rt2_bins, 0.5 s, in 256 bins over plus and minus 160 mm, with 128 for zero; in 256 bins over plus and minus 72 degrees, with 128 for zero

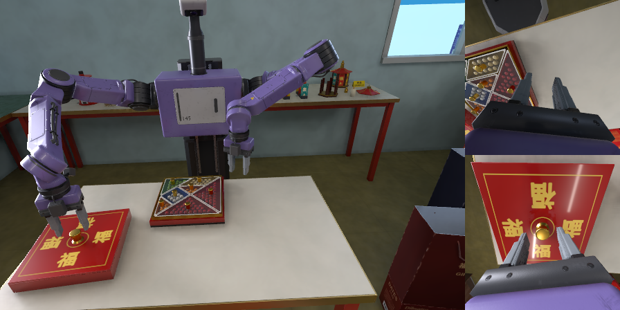R 559 -362 86, 0 0 -100, -26 96 0, 57. L 342 133 113, 0 -1 -100, 45 89 -1, 43. Base. Camera 1137 66 606, -88 5 -48, 7 100 -3

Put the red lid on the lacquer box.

0 128 128 128 128 128 128 101 132 152 128 128 128 128 139 128 128 128
